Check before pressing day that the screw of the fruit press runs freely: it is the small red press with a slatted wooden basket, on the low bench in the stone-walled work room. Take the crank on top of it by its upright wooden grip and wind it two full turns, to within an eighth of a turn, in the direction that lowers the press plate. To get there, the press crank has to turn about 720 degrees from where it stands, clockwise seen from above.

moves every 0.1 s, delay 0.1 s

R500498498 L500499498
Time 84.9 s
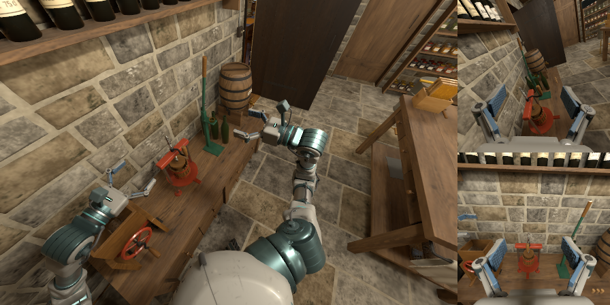C552 R510583348414507550550493587096e583654332 L427605314536508593583543464096e377666229

B500499504
B499498515
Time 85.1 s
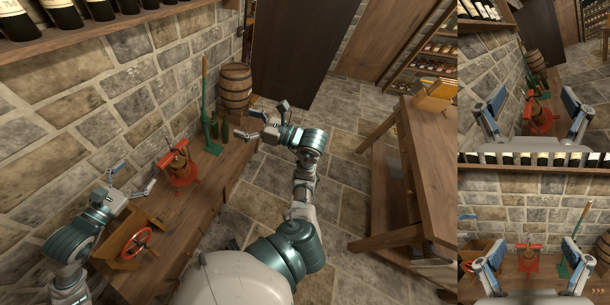C552 R510583348414507550550493587096e583654332 L428605314536508593583543464096e377666230

B498496529
B496494542
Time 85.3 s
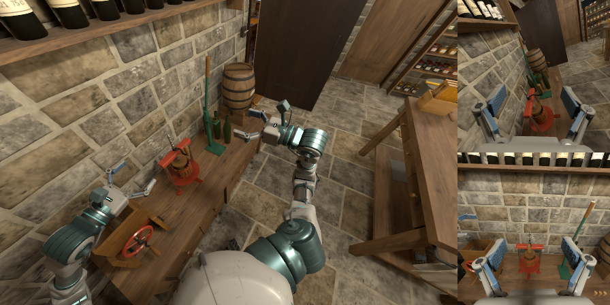C552 R510583348414507550550493587096e584653331 L428605314536508593583543464096e377666231

B496493554
B495492564
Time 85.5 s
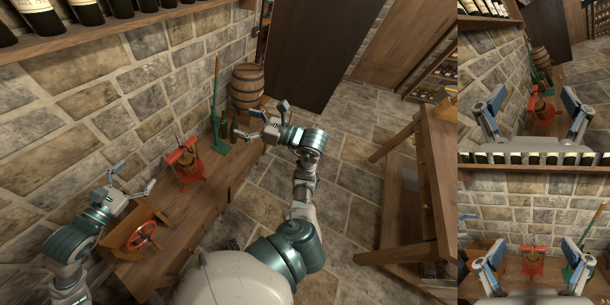C552 R510583348414507550550493587096e585653331 L428605314536508593583543464096e377666232

R500499499 L500498499 B495490571
B494490574
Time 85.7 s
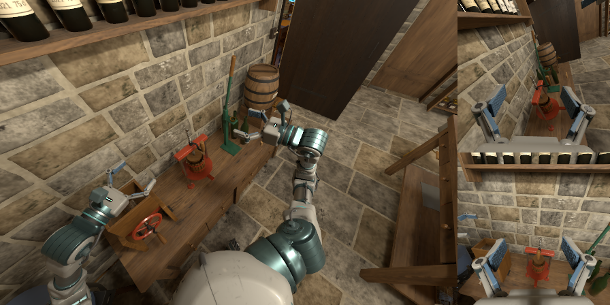C552 R510583348414507550550493587096e585653330 L428605314536508593583543464096e376666233

B495490574
B495490570
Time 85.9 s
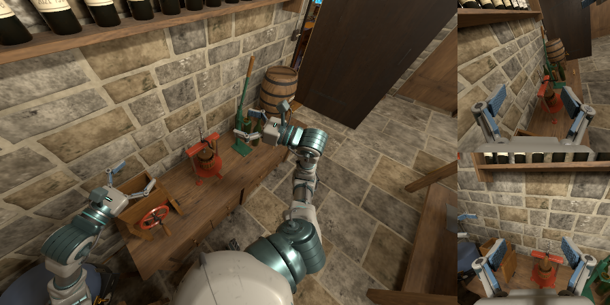C552 R510583348414507550550493587096e585654330 L428605314536508593583543464096e376665233

B495491564
B496493555
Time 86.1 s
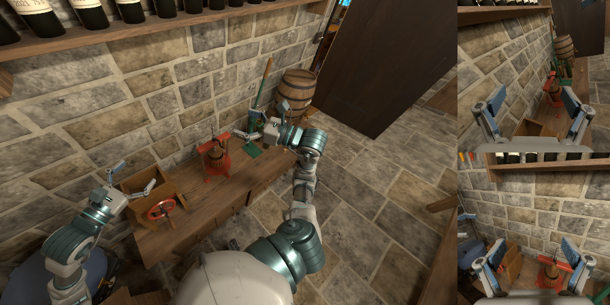C552 R510583348414507550550493587096e585654331 L428605314536508593583543464096e376665233

B497495543
B498496529
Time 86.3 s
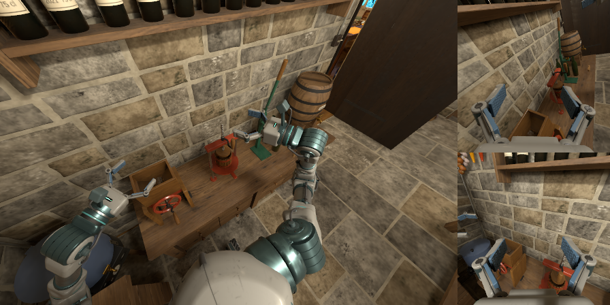C552 R509583348414507550550493587096e584654331 L427605314536508593583544464096e376665231

B499498515
hold
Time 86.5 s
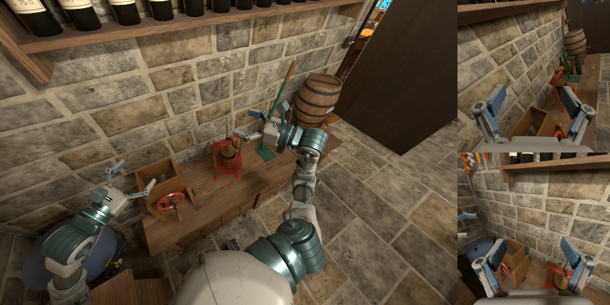C552 R510583348414507550550493587096e583654332 L427605314536508593583543464096e377665230

hold
R501506502498502498496 B500500500
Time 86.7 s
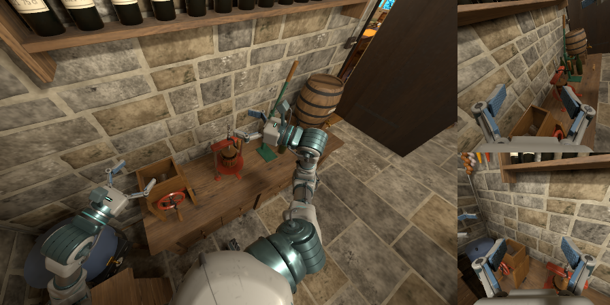C552 R509583348414507550550493587096e582654332 L427605314536508593583543464096e377665229

R503516507496505496490
R505525512493507494500
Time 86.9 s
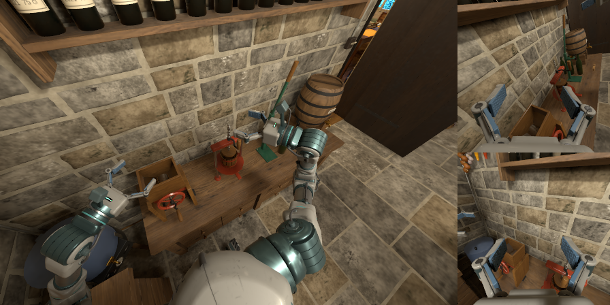C552 R510586350415510552551494586094e583654332 L427605314536508593583543464096e377665229

R507532516491509493490
R508537519489511492500
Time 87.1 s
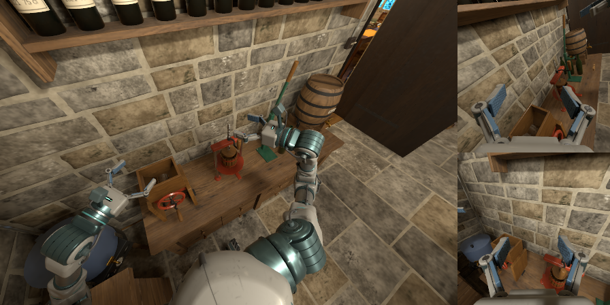C552 R511592353419516556556496583084e585656330 L428605314536508593583543464096e377665230

R508540520489512490491
R508541521489512490500
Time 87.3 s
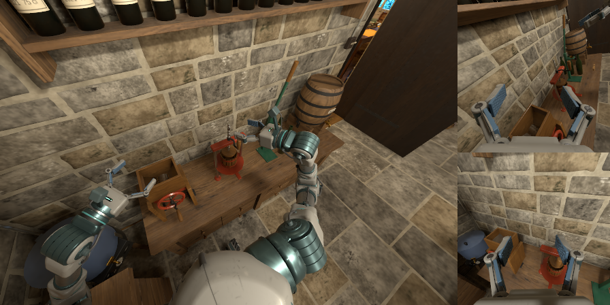C552 R513600358425526560562500578076e587658327 L427605314536508593583543464096e377665229

R508542521488512490492
R507542521488512490500
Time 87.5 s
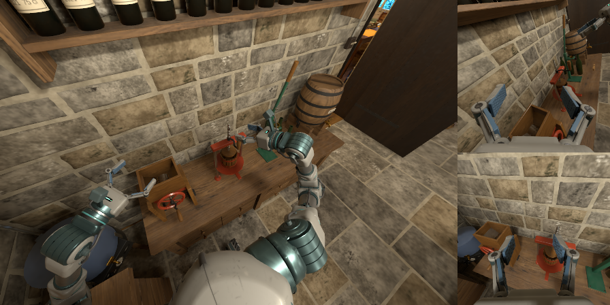C552 R515610363432536564569501572068e589659325 L427605314536508593583543464096e377665230

R506541521488512490494e504500497
R506541521488512490500e502499499
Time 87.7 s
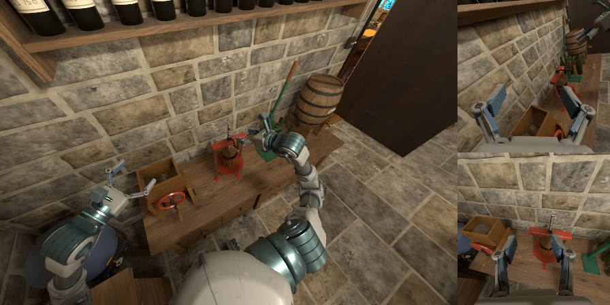C552 R516619368441547566575502566061e591660323 L427605314536508593583543464096e377665230

R505540521489512490500e501498501
R503536520490512491500
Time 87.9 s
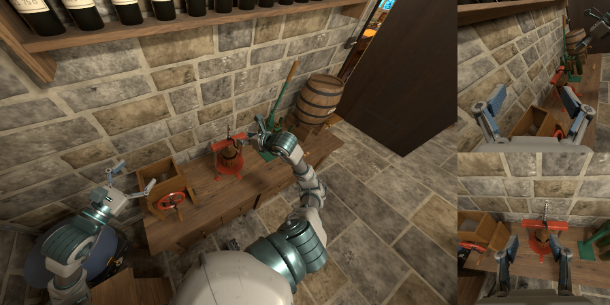C552 R517628373450557566581502559058e592660322 L427605314536508593583543464096e377665229

R501532518491510492500
R499524514493508494500
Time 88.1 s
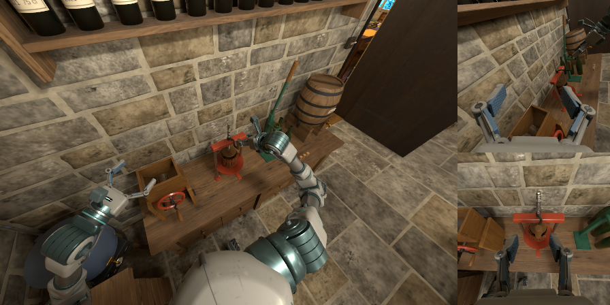C552 R518636377460564565586501552058e591660323 L427605314536508593583543464096e377665230

R497516509495506496500
R497507504497503498500
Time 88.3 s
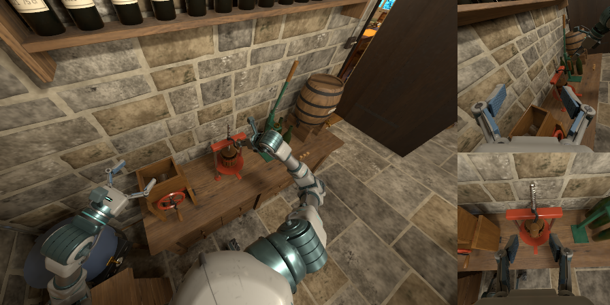C552 R518642380466569564588501547058e590659324 L428605314536508593583543464096e377665229

R499500500
hold
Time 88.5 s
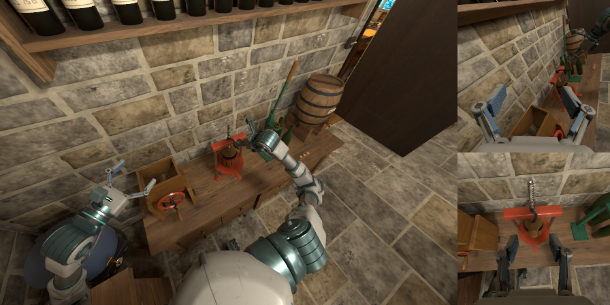C552 R517643381468571563589500546058e589659325 L428605314536508593583543464096e377665229

hold
hold
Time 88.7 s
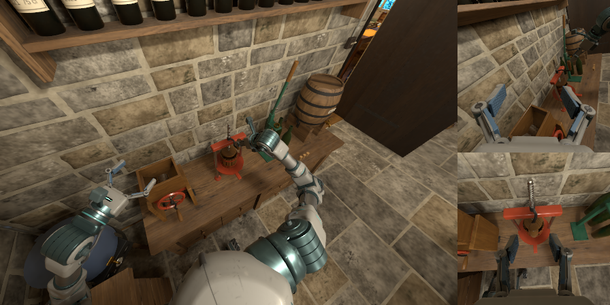C552 R517643381467571563589500546058e589659325 L428605314536508593583543464096e377665229

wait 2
R499497497
hold
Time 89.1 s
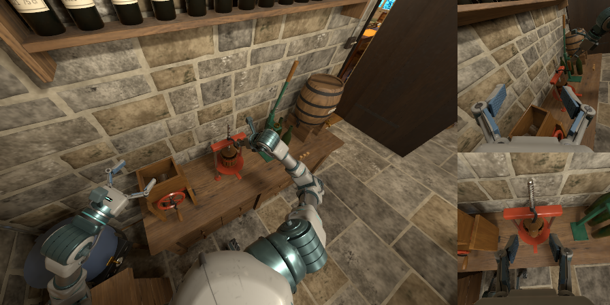C552 R517643381467571563589500546058e589659325 L428605314536508593583543464096e377665229

R499497498
hold
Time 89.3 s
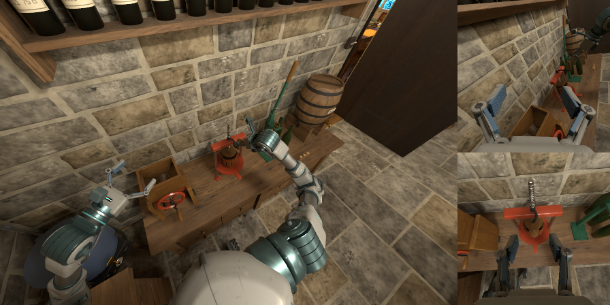C552 R517642381467571563589500546058e589659325 L428605314536508593583543464096e377665229

R500498499
R499501501500500499500
R496508505499500499500
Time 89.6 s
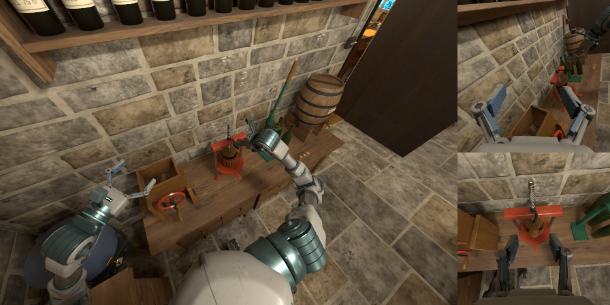C552 R517642381467571563589500546058e589659325 L428605314536508593583543464096e377665229

R493514510498500499494
R491519513497500498500
